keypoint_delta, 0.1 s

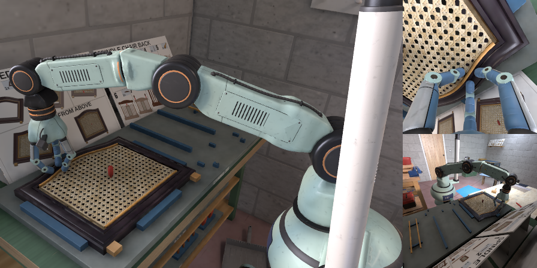R -339 524 704, 11 99 -1, -97 11 23, 22, tips 0 -20 146, 16 10 146, -16 10 146. Base. Camera 586, 5 48 87, 100 -10 0

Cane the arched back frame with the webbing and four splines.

R500491501505500499497501501t500500500i500500501m499500500
